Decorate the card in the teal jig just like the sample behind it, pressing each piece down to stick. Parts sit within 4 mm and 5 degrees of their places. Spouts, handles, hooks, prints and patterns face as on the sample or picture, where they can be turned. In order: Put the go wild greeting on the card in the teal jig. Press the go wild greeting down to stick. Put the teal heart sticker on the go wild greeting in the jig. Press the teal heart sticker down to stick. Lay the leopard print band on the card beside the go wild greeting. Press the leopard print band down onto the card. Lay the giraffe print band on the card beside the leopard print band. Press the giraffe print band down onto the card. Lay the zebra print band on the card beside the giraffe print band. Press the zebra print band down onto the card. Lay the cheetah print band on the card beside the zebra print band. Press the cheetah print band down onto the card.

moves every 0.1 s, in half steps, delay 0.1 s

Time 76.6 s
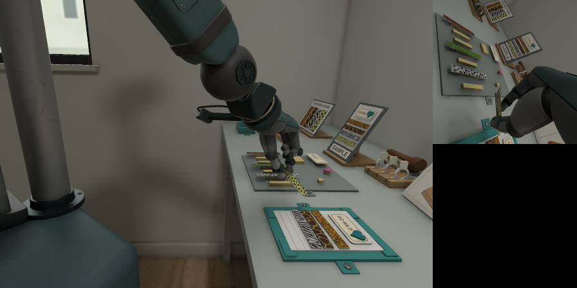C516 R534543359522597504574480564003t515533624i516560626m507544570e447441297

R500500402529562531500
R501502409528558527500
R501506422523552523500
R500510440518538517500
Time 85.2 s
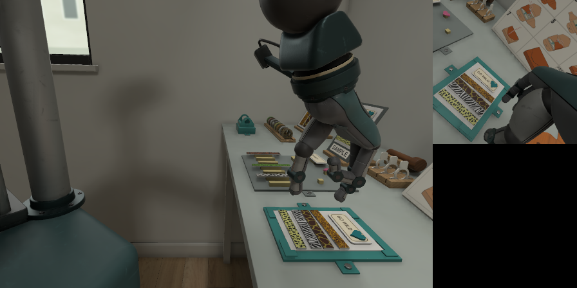C516 R535535326480598508597520512033t515514624i516580625m506544574e442440291

done
